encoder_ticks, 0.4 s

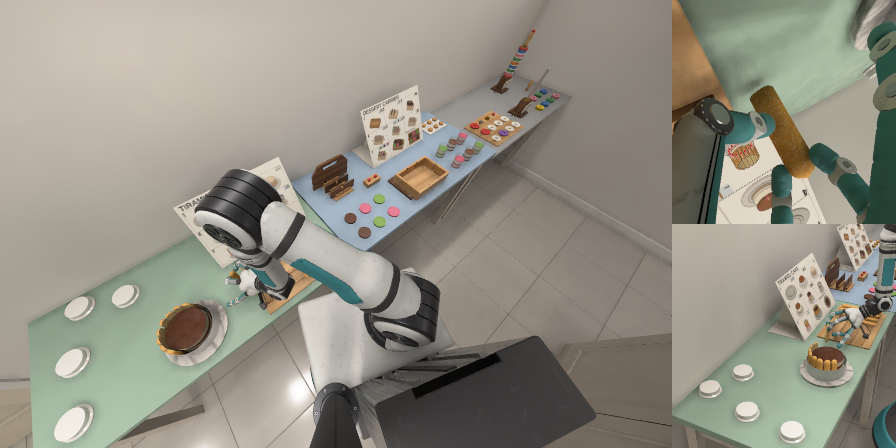R joints -52 52 130 1 -60 0, 396 427 70, 53 66 -53, 33 41 85, 39, tips 0 -25 145, 93 -30 143, 19 22 146, -18 22 146, -93 -30 143. Torso joints 756. Base. Camera 8 168 888, 51 -17 -84, -31 -95 0
1457,2640,3525,2056,1365,2050,39,0,-25,145,93,-30,143,19,22,146,-18,22,146,-93,-30,143,756,0,0,2048

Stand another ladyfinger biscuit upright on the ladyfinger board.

1463,2636,3517,2039,1404,2050,35,0,-26,145,93,-30,143,16,22,145,-15,21,145,-93,-30,143,756,0,0,2048
